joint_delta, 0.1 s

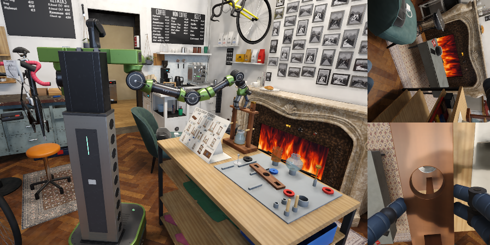R joints 76 67 54 11 -83 163, 274 -936 303, -2 0 -100, -54 84 2, 50, tips 0 -33 145, 12 34 146, -12 34 146. L joints 23 11 98 103 -86 86, 610 195 184, 57 -72 -40, -10 -54 84, 126, tips 0 75 145, 12 -74 147, -12 -74 147. Torso joints 577. Base. Camera -1240 -603 657, 95 5 -31, 6 -100 2

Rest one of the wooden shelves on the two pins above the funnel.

R500468509501527495485t500518496i500484497m500482496 B500500500
